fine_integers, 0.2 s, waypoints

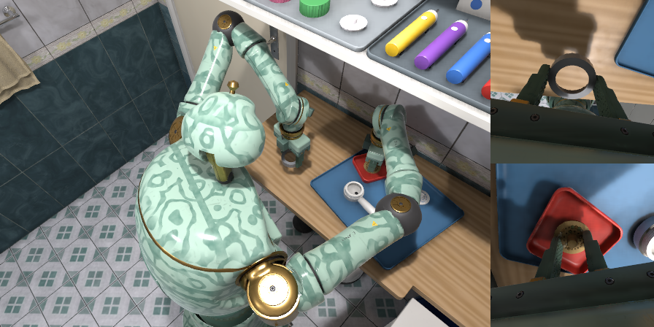R 591 8 32, 0 0 -100, -81 -58 0, 30. L 364 132 84, -1 1 -100, 17 -99 -1, 61. Base. Camera 48 -398 931, 17 56 -81, 89 -44 -11
59053,823,3153,-27929,14341,77,2963,36375,13249,8403,-31196,-2617,110,6112,0,0,0

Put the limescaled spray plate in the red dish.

59038,757,4381,-27964,14280,82,2963,36372,13249,8403,-31194,-2618,110,4993,7,-14,3
